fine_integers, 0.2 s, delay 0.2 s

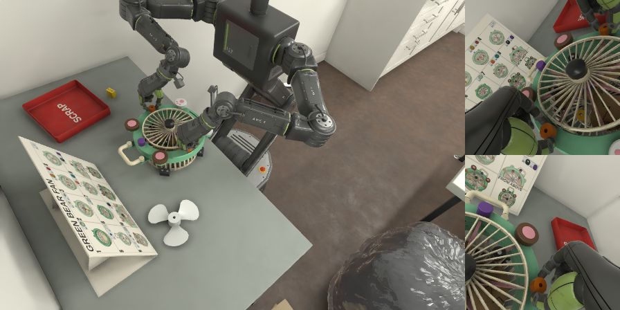R 476 -80 136, 0 0 -100, 88 -48 0, 10, tips 14 30 125, 15 65 126, 6 43 74, -9 40 66, -21 39 60. L 503 146 139, 0 0 -100, -81 59 0, 10, tips 15 -29 124, 15 -64 126, 6 -43 74, -10 -40 66, -21 -39 59. Base. Camera 954 626 962, -51 -34 -79, -67 74 12
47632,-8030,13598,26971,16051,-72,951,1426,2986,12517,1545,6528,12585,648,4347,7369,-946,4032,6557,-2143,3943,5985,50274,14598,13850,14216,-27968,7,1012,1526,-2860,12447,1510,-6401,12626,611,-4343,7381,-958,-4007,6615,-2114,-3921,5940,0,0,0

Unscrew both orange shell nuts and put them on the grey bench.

47560,-8104,13507,20818,23610,-121,0,1629,4111,12208,1631,5552,12276,649,4344,7100,-947,4034,6263,-2047,3947,5678,50297,14467,13807,22091,-22255,54,0,1539,-3788,12237,1715,-5346,12284,611,-4347,7089,-958,-4010,6324,-2019,-3924,5606,2,5,3
